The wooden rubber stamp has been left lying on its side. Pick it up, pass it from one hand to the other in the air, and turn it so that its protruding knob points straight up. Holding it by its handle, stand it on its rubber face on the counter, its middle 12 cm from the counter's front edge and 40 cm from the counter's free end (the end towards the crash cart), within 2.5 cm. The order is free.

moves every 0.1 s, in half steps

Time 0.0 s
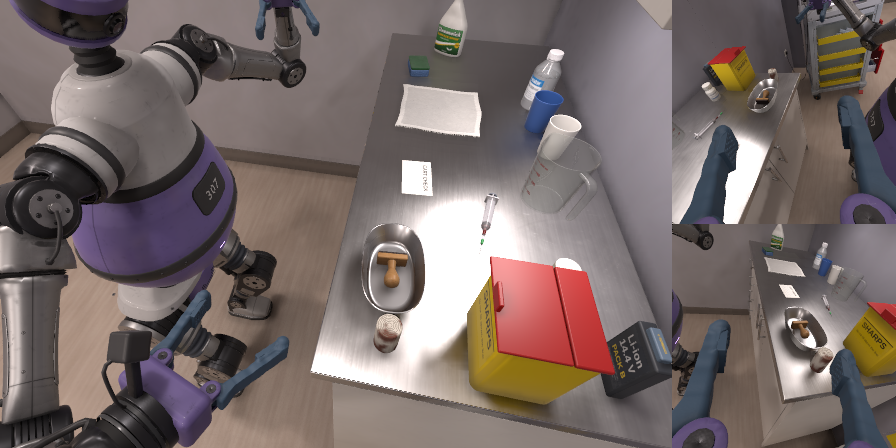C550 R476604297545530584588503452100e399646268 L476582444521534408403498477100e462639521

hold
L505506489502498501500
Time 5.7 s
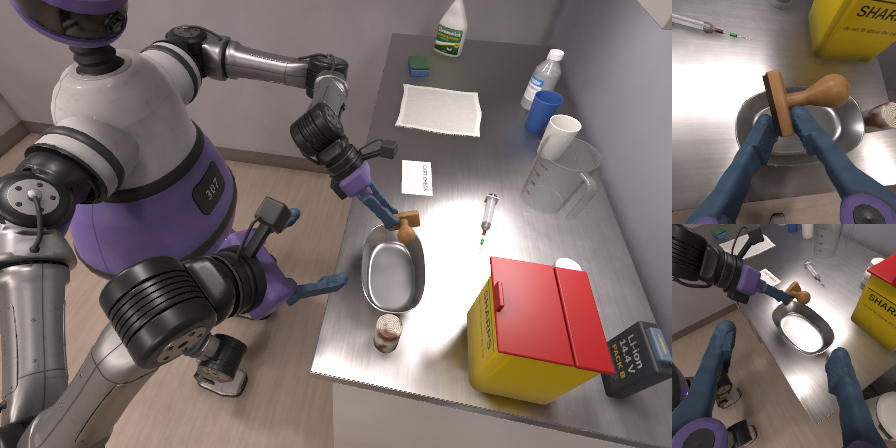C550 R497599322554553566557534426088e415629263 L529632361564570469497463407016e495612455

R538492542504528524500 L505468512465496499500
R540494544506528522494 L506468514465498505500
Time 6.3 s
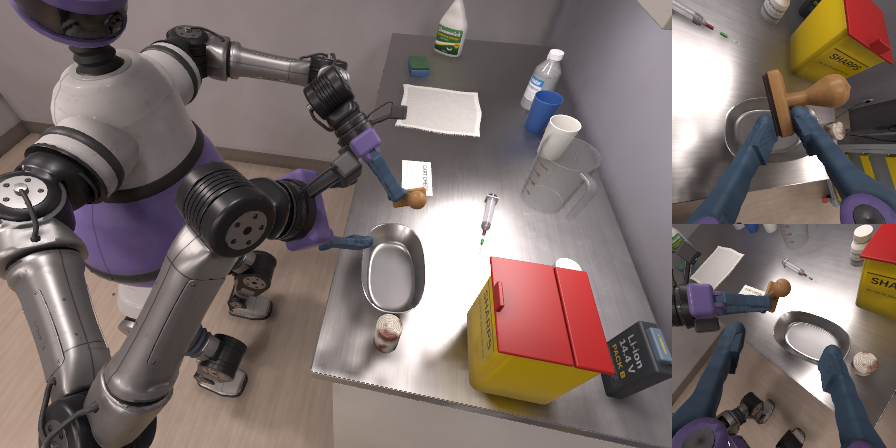C550 R511597337559561553521552417072e434622270 L531621367557564448508433426016e495618467

R546496550517530513500 L507470521481500517500
R549498553517530513495 L506476516487498511500
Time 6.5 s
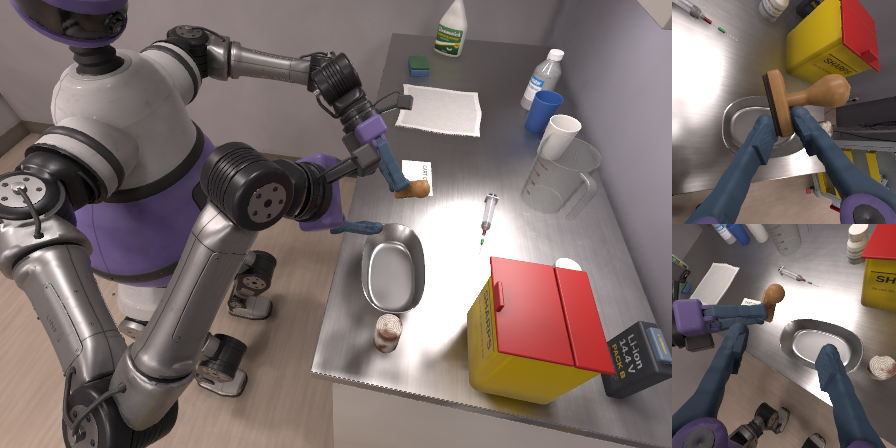C550 R515597341561560551512557418070e440621274 L532618368554564445511430430016e495619470

R555502555517530513500 L504486509495498505500
R557508555516528511497 L499496502498500501500
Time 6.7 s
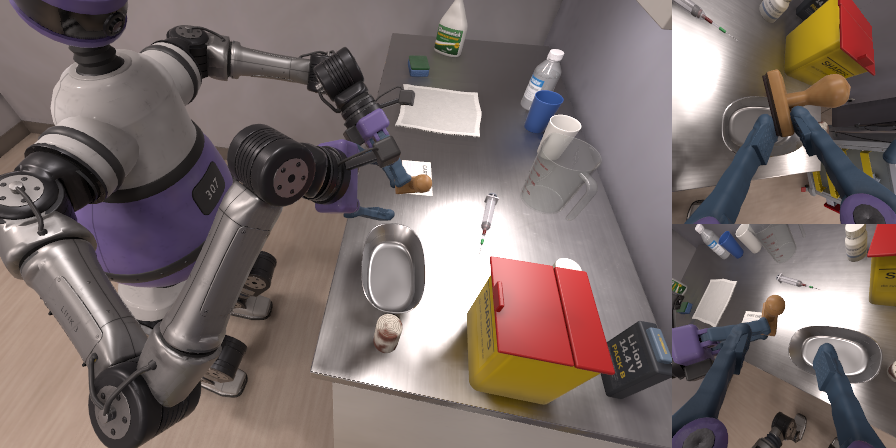C550 R521597347564561548499562422065e446620279 L532617369553563443513428432016e495619471

R548514545512520508500 L500500500
R535516533507514504500
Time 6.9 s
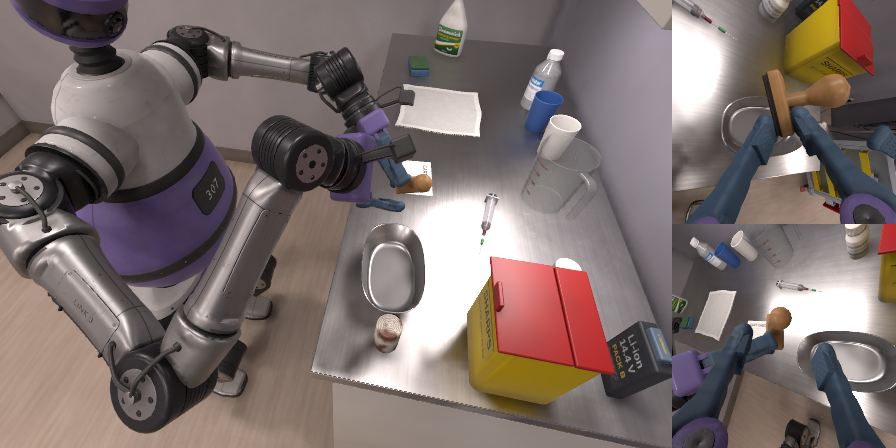C550 R528599353566561545490566426062e450620284 L532617370553563443513428432016e494619471

R518508516504508501500
hold
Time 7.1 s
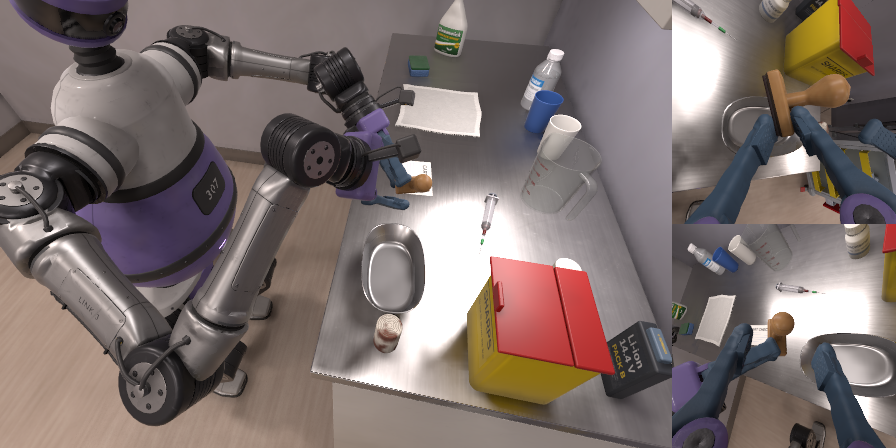C550 R529600354567561544488567427062e452620286 L532617370553563443513428432016e494619471

hold
hold
R516516511
